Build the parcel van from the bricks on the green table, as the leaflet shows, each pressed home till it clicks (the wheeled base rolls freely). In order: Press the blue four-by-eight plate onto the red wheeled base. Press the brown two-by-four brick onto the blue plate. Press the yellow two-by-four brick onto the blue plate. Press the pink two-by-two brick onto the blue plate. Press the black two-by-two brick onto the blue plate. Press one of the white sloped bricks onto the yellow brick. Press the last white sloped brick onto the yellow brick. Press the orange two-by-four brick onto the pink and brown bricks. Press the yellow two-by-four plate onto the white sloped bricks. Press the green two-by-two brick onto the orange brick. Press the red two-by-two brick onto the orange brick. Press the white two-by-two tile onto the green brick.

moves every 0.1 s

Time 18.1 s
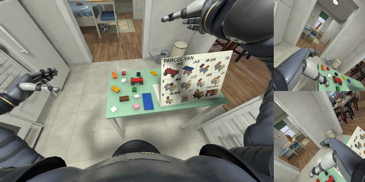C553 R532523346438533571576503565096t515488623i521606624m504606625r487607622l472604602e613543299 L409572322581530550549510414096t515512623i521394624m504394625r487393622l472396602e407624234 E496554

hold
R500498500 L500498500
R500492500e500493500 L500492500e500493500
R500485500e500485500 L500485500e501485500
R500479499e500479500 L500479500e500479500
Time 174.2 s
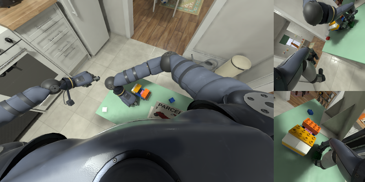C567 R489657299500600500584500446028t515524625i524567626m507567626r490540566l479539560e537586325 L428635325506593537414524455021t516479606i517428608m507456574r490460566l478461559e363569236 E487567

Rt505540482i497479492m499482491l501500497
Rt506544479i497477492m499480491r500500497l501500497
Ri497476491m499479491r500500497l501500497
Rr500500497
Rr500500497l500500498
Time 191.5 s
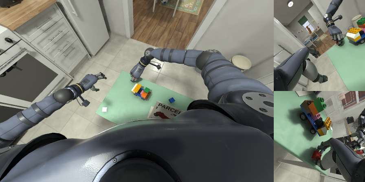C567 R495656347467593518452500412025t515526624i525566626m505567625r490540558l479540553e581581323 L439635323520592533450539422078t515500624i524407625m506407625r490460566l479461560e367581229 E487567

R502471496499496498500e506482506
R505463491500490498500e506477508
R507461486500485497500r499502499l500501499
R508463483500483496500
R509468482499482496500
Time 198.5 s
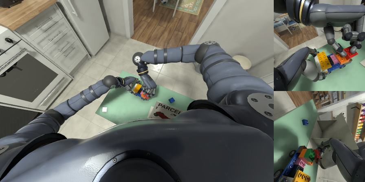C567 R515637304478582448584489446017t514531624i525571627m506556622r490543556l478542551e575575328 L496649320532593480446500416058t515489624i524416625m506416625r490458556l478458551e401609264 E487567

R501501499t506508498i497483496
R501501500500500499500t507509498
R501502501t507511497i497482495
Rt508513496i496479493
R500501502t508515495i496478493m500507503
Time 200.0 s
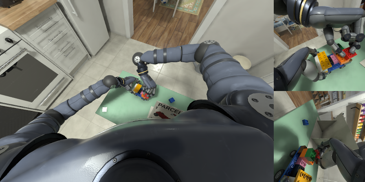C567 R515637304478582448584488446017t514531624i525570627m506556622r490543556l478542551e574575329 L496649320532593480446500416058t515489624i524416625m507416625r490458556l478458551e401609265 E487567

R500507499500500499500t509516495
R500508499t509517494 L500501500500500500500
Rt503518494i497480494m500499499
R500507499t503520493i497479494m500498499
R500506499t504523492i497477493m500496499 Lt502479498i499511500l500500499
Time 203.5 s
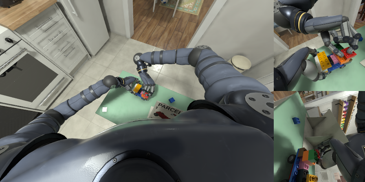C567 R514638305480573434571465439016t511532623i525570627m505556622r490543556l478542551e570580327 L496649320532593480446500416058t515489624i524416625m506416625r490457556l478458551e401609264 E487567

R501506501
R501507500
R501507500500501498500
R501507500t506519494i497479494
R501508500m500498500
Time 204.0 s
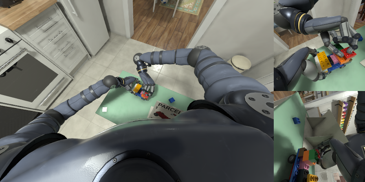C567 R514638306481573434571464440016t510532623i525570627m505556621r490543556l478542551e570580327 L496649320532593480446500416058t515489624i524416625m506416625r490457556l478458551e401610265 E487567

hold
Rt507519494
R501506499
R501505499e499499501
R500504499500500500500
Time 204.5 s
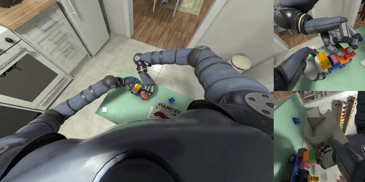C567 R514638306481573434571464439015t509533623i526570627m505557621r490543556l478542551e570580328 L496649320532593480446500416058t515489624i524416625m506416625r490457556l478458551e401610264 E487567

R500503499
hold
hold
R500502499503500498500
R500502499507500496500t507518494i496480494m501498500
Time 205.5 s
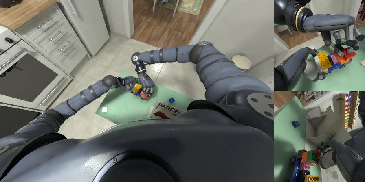C567 R514638305488584447568468434016t511532623i526570627m506556621r490543556l478542551e570576329 L496648320532593480446500416058t515489624i524416625m506416625r490457556l478458551e401609265 E487567

R501505502
R501506502501500498500m500497501
R501507502t506522492
R500507502501501498500
R500508502t507521493
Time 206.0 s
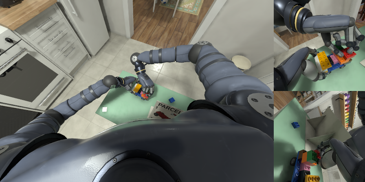C567 R514638306491585447567466434016t510532623i527569627m506557620r490543556l478542551e569576330 L496648320532593480447500415058t515489624i524416625m506416625r490457556l478458551e401609265 E487567

R501508502501500498500
hold
R501506501502500499500
R501505501503501500500
R502504501
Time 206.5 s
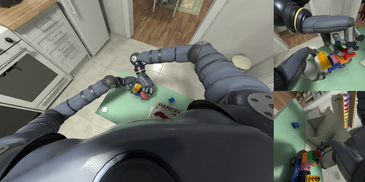C567 R514638306491585448567466434016t510532623i527569627m506557620r490543556l478542551e569576329 L496649320532593480447500415058t515489624i524416625m506416625r490457556l478458551e401609265 E487567

R502503501502500501500
R501503501
Rt506519493i495480494m500498501
Rt506518494i495481494
Rm500499501
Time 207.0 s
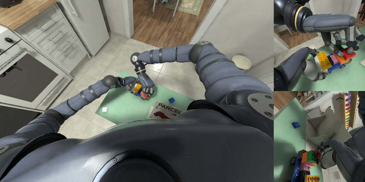C567 R514638305490585448567467434016t510532623i526569627m506556620r490543556l478542551e570576329 L496648320532593480446500416058t515489624i524416625m506416625r490457556l478458551e401609264 E487567

hold
R501503501501501499500
R501504502
R501505502500500499500t506519493
R501506503500500499500
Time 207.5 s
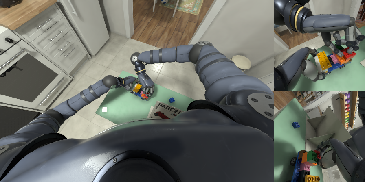C567 R514638306490585448567467434016t510532623i526569627m506556620r490543556l478542551e569577329 L496648320532593480446500416058t515489624i524416625m506416625r490457556l478459551e401609265 E487567

R501507504500501499500t506520493i496480494m500498501
R502508504500501499500t507523492i496478493m500496500
R502508504500500499500t507525491i495476493m500494500
R502508504500500499500t508525490i495476492
R502508503500501499500
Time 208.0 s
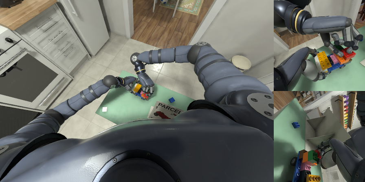C567 R514638306491583445568465435016t509533623i526570627m505557620r490543556l478542551e568577330 L496648320532593480447500415058t515489624i524415625m506415625r490457556l478458551e401609265 E487567

R502506502502501499500t508522492i496477493m500495500
R502504501504501499500t508521492i496478493e502496501
R502503500t508520493m500496501e502496501
R501502500503501500500t507519494i495479494m500497501e502497501
Rt507519494i495480494
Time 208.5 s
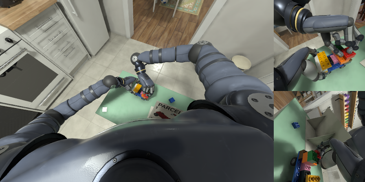C567 R514638306490584447567467434016t510532623i526569627m505557620r490543556l478542551e569576330 L496649320532593480446500416058t515489624i524415625m506415625r490457556l478458551e401609264 E487567

R501502501t507518494m500498501
Rt506517495i496481495m500499502
Ri497482495
Rt506517495m501500502
R500504502500500499500t506516495i497483495m501501502
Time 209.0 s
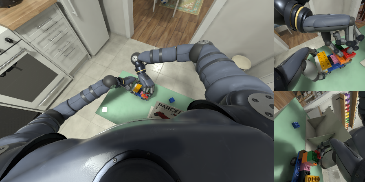C567 R514638306490585448567467434016t510531624i526569627m505556621r490543556l478542551e570576330 L496649320532593480446500416058t515489624i524416625m506415625r490457556l478458551e401609264 E487567

R501506503t506515495
R501507504500500499500t505514496i496484495m500501502
R501508504499501499500t505515495i496483495m500500502
R502509504t506518494i496481494m500498501
Rt508521492i496478493m500496500
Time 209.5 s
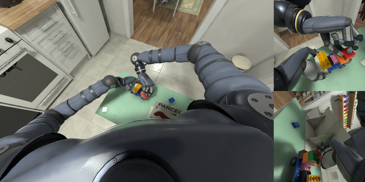C567 R514638306490583445567465435016t509533623i526570627m505558620r490543556l478542551e568577330 L496649320532593480447500415058t515489624i524415625m506415625r490457556l478458551e401609265 E487567

R502507503t508524491i495476493m500494500
R502505503t508521492i495477493m500495500
R502503502t508517494i496480494m500497501
R502502502t506511497i497486496m500499501
R502501502502500500500t502504499i499495499
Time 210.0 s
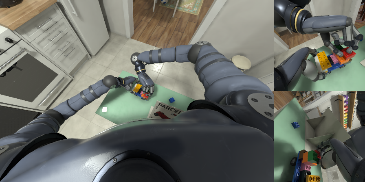C567 R514638306490583445567465435016t509532623i526570627m505557620r490543556l478542551e569576329 L496649320532593480447500415058t515489624i524415625m506415625r490457556l478458551e401609264 E487567

R502500501t499500500i500501500m500501500
R502499501502501500500t500499500i500502500m500503500
R501498500502501500500t500501500i499500500m500501500
R500497499t501499500i500501500m500502501
R500496498501500500500t501497500i500504500m500504501
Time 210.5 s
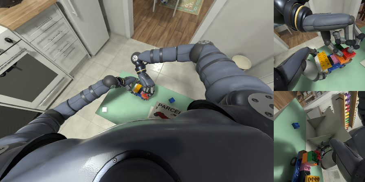C567 R515637306490585448567467433020t508530623i525572627m505559621r490543556l478542551e570576329 L496649320532593480446500416058t516489624i524415625m506415625r490457556l478458551e400609264 E487567

R500495498503500501500t504493500i499504498m500508502r500498503l500498504
R500495498504500502500t505495501i499499499m501506503r500497504l500499503 Lt499479497m500510499
R501494498505500504500t505490501i499503499m501511503r500497504l501497504
R501493497506500505500i499502499m501509502r500499505l501499504
R501495498504500504500m500508501r500500504l500500503
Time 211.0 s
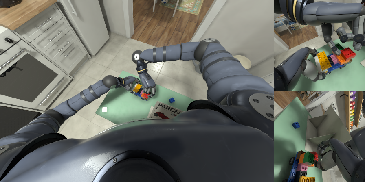C567 R515635305486588454568475431036t514521624i525575626m506570624r490540560l478539555e574573329 L496649320532593480446500416058t514489624i524415625m507415625r490457556l478458551e401609264 E487567

Rt501498500r500501503l500500503
Rr500500502
Rr500500502l501500502
Ri500499500r500500502
hold
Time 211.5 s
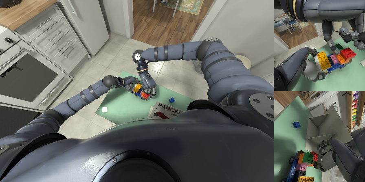C567 R515634305484588456569478431043t515518624i524576625m506575625r490540565l479539559e575573329 L496649320532593480447500416058t514489624i524415625m507415625r490457556l478458551e401609264 E487567

Lt501488499i500507500m500506500
Lt500498500i500501500m500501500
Lt500501500i500499500m500499500
Lt500502500i500498500m500498500
Lt500503500i500497500m500497500
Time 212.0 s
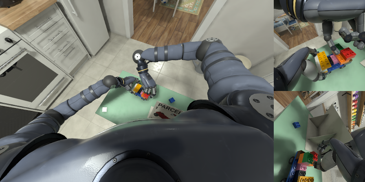C567 R515634305484588456569478431043t515518624i524576625m506575625r490540566l479540559e575573329 L496649320532593480446500416062t514490624i524413625m507413626r490457556l478458551e401609264 E487567

Lt500508500i500494500m500494500r500501501l500501501
Lt500509500i500493500m500493500r500500503l501503503
Li500496500m500496500r500501504l500501504
Lt501503500r500503505l501501503
Lr500502506l501500505
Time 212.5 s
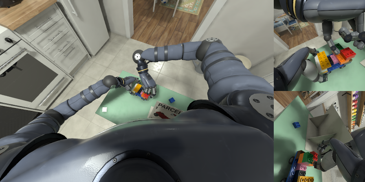C567 R515634305484588456569478431043t515518624i524576625m506575625r490540566l479540559e575573329 L496649320532593480446500416078t514500624i524407626m507406626r490458560l478460554e400609264 E487567

R500498500 L500497500
R500494500 L500491500l500500503
R500491500 L500483500r500500502l500500502
R500491500 L500477500
R500493500 L500475500
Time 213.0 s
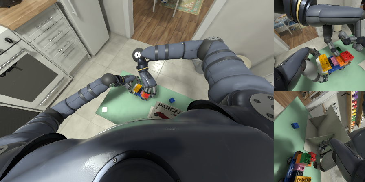C567 R515631305484588456569478431043t515518624i524575625m506575625r490540566l479540559e576571329 L496642320532593480446500416078t515500624i524407626m507406626r490460566l479461559e400608266 E487567

L500479500
L500486500
L500493500
hold
hold
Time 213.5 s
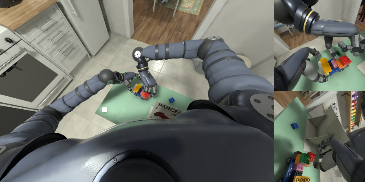C567 R515630305484588456569478431043t515518624i524575625m506575625r490540566l479540559e576571329 L496636320532593480446500416078t515500624i524407626m507406626r490460566l479461559e399607268 E487567

hold
Rt500498501i499503501m500498499
Rt500490502i497512502m499485491
Rt500480501i495522501m499473474
Rt500475498i494525498m500474462
Rt500481497i494517496m501485466
Rm501495480
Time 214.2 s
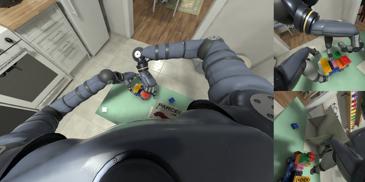C567 R515630305484588456569478431066t515492624i517602625m506545586r490540566l479540559e576571329 L496636320532593480446500416078t515500624i524407626m507406626r490460566l479461559e399607268 E487567

Rm500497491
Rm500499494
Rt501501501i500497501m500500495 L500499500
Rt500510501i500489501 L498491499502501500500e495494503
Rt500512501i500488500 L495481498505503501500
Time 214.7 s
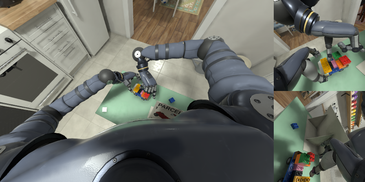C567 R515630305484588456569478431065t515490624i515598626m506543574r490540566l479540559e576571329 L496634320532593481446501416078t515500624i524407626m507406626r490460566l479461559e399606268 E487567

Rt500513501i500490497 L488474495509505502500
Ri500490488 L483470493512508502500
Ri501488483 L479470491514511502500
Rt500500497i501491486 L477472491514512503500
Rt500504493i500497493 L476473491514513503500
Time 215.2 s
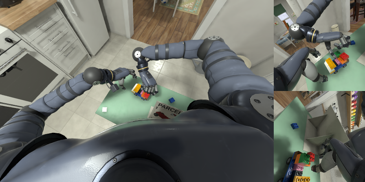C567 R515630305484588456569478431041t515504625i516578609m506544574r490540566l479540559e576571329 L486619317526596498433516428078t515500624i524407626m507406626r490460566l479461559e387597266 E487567

Rt500510486i500499498 L475473490514513503500
Rt500511484 L473474490513514503500
R500499499t500508492i500497499 L473474490512514503500
R494494497501501499500t500507503i501490497m500500498r500500498l500500499 L472473490512514504500
R487487494501503497500t500499500i500500501m501500500r500499500l500499500e489494505 L471473490511515504500
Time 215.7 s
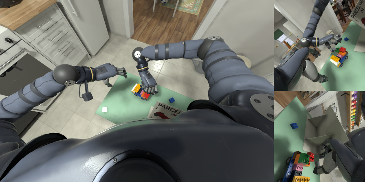C567 R514629304484589456568478430026t516517611i517573606m506544574r490540566l479540559e575571329 L471605312522596516416527453078t515500624i524407626m507406626r490460566l479461559e371581257 E487567

R473486490502505494500t500502498i500498500r500500499e477494508 L469473489510516504500
R460490486503508492500t500499494i499506502m500500501r500500501l500500501e464499508 L468472489509516504500
R451496484505511491500e457500507 L466471489508517504500
R448500484506513490500 L465470489508517504500
R447505485507514490500i500501500 L464470489507518503500
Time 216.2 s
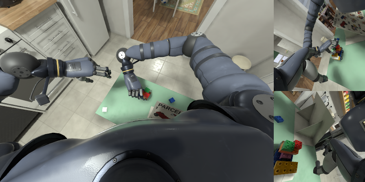C567 R493625298492593465552474419027t516518607i516576608m506544574r490540566l478539560e556570333 L454589307521594527405526485078t515500624i524407626m507406626r490460566l479461559e362562241 E487567

R447508486508514491500e452504497 L463469489505519503500
R448512487509514493500e454502495 L464470489504518502500
R448516488509514494500e455502492 L466473490502517501500
R449519488510514495500e458509487 L472479492500513500500
R451522488511514496500e462520481 L480486495499509500500
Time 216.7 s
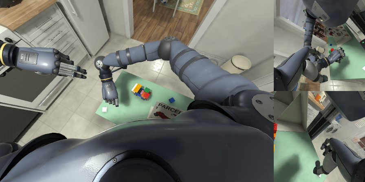C567 R465632292499598481526482405027t516517607i516577608m506544574r490540566l478539560e531572330 L436574301528592527404524517078t515500624i524407626m507406626r490460566l479461559e360554232 E487567

R454526487511513497500e467530475 L490493497499505500500
R457530487510512499500e470534470
R463533488509510500500e475531470
R471534489508508501500e479522475
R482530493506505501500e487516481
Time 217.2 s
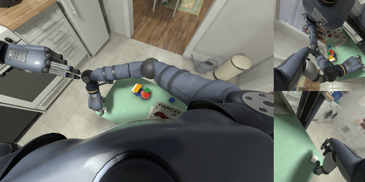C567 R443648286501600497505497400027t516517607i516577608m506544574r490540566l478539560e514587315 L433572301529592525405524521078t515500624i524407626m507406626r490460566l479461559e360553232 E487567

R491523497e495515484
R498513499501501501500e500511491
R500505500
hold
hold
hold
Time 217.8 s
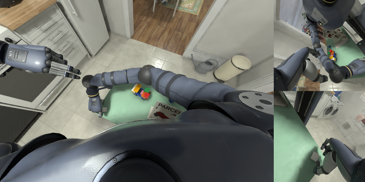C567 R441655285500600500503500400027t516517607i516577608m506544574r490540566l478539560e512591311 L433572301529592525405524521078t515500624i524407626m507406626r490460566l479461559e359553232 E487567

Re500496503
Re499491506
Re498488507
R501505499
R501512499500500501500e501509494
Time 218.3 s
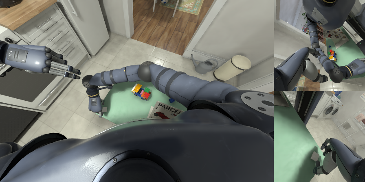C567 R441656285500600500503500400027t516517607i516577608m506544574r490540566l478539560e512588313 L433572301529592525405524521078t515500624i524407626m507406626r490460566l479461559e360553232 E487567

R501515499e502513491 L500500500
R501513500
R500510500
R500509500
R500506500e498498500
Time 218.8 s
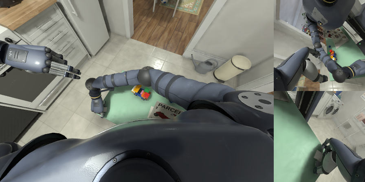C567 R441663285500600500503500400027t516517607i516577608m506544574r490540566l478539560e512593309 L433572301529593525405524521078t515500624i524407626m507406626r490460566l479461559e360553232 E487567

hold
hold
Rt500501500i500498500
Rt502511500i501490500
Rt502513500i502488500
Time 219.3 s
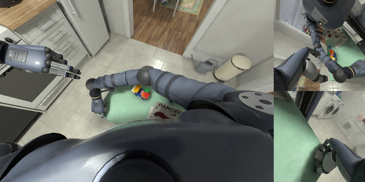C567 R441663285500600500503500400019t517523607i517571608m506544574r490540566l478539560e511592310 L433572301529593525405524521078t515500624i524407626m507406626r490460566l479461559e359553232 E487567

Ri501489500
Rt500502500i500497500
Rt499496498i500497498
Rt499500497i501494496m500500497r500500497l501500497
hold
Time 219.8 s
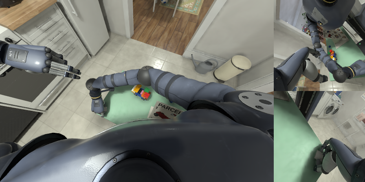C567 R441663285500600500503500400016t516523606i518566607m506544572r490540564l479539558e511592310 L433572301529592525405524521078t515500624i524407626m507406626r490460566l479461559e360553232 E487567

Rt500503499i500497499m500500497r500500497
Rt501506498i501493498m500500497r500500497l500500498
Rt501507498i501492498m500500497l500500498
Rt501507498i502490497m500500497r500500497l500500498
Rt501508497i502489496m500500497r500500497l501501498
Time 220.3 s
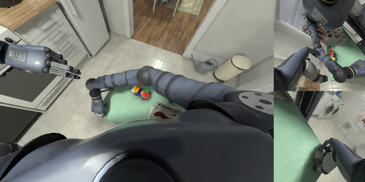C567 R441663285499600500503500400015t517524607i518566608m506544568r490540560l479539555e511592310 L433572301529592525405524521078t515500624i524407626m507406626r490460566l479461559e359553232 E487567

hold
R501494500500499500500t500509496m500500497r500501498l500501498
R502485501e506502503
R510476504502497503500e517501511
R522472507504492506500m500501498r500501498l500501498e529495522
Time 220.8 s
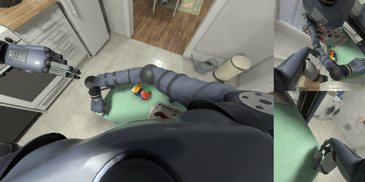C567 R444655286496600502507502400015t518525607i518566608m506544564r490541558l479541552e515592312 L433572301529592525405524521078t515500624i524407626m507406626r490460566l479461559e360554232 E487567

R534473511506488508500e537490528
R542478514506486507500e541489527
R546480517506484506500t500508496i502489495r499502499e541487523 L502506505499499501500
R547482517506483504500e540485520 L504515511499497501500
R548483518505482502500e538483518 L507525519498493501500
